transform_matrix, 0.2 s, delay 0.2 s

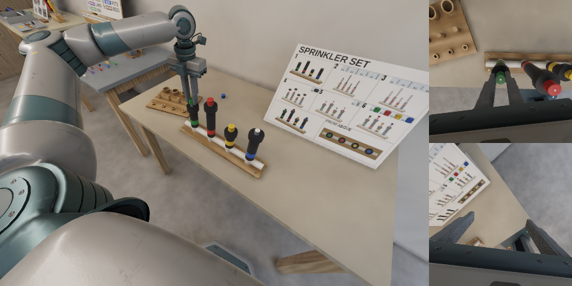R 603 -347 418, 0 0 -100, -83 -55 0, 128. L 565 382 185, 0 0 -100, 0 -100 0, 24. Base. Camera 123 37 571, 56 31 -77, 48 -88 0
right matrix: 0.554 -0.832 0.003 0.603 -0.832 -0.554 -0.001 -0.347 0.002 -0.002 -1.000 0.418; gripper: 0.128
left matrix: 1.000 0.003 -0.001 0.565 0.003 -1.000 -0.001 0.382 -0.001 0.001 -1.000 0.185; gripper: 0.024
base: 0.000 0.000 0.000

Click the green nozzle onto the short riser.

right matrix: 0.554 -0.833 0.002 0.603 -0.833 -0.554 0.000 -0.347 0.001 -0.001 -1.000 0.418
left matrix: 1.000 0.003 -0.002 0.565 0.003 -1.000 -0.001 0.382 -0.002 0.001 -1.000 0.177; gripper: 0.014
